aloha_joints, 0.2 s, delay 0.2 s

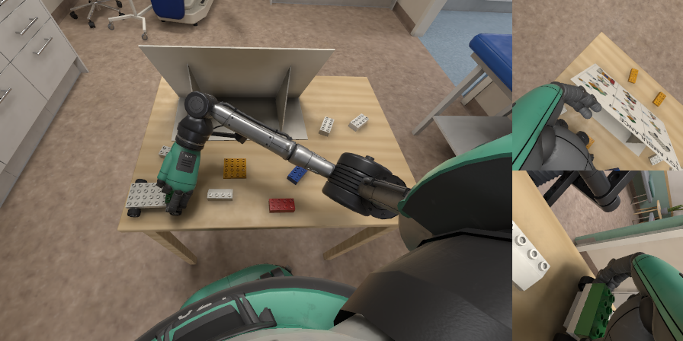R joints 39 17 -45 90 79 -93 -120, 397 36 42, 18 45 -87, -93 36 -1, 57, tips 10 11 124, 23 83 125, 5 83 125, -10 43 56, -22 42 51. L joints 105 3 -45 64 70 -109 111, 546 -76 499, -12 -74 -67, -62 -47 63, 79, tips 15 0 124, 24 -94 125, 6 -94 125, -10 -40 66, -22 -39 59. Torso joints 236. Base. Head -23 52. Camera 122 -30 532, 46 -24 -86, -39 -92 5
[1.826, 0.059, -0.794, 1.116, 1.221, -1.895, 1.943, 0.82, 0.015, 0.000, 0.124, 0.024, -0.094, 0.125, 0.006, -0.094, 0.125, -0.010, -0.040, 0.066, -0.022, -0.039, 0.059, 0.688, 0.304, -0.784, 1.566, 1.383, -1.616, -2.093, 0.60, 0.010, 0.011, 0.124, 0.023, 0.083, 0.125, 0.005, 0.083, 0.125, -0.010, 0.043, 0.056, -0.022, 0.042, 0.051, 0.236, 0.000, 0.000, 0.000, -0.404, 0.910]

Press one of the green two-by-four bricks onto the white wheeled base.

[1.829, 0.057, -0.794, 1.111, 1.221, -1.895, 1.942, 0.82, 0.015, 0.000, 0.124, 0.023, -0.094, 0.125, 0.006, -0.094, 0.125, -0.010, -0.040, 0.066, -0.021, -0.039, 0.059, 0.687, 0.312, -0.787, 1.576, 1.380, -1.626, -2.085, 0.45, 0.017, 0.044, 0.117, 0.022, 0.066, 0.123, 0.006, 0.068, 0.122, -0.010, 0.043, 0.056, -0.022, 0.042, 0.051, 0.235, 0.000, 0.000, 0.000, -0.404, 0.910]
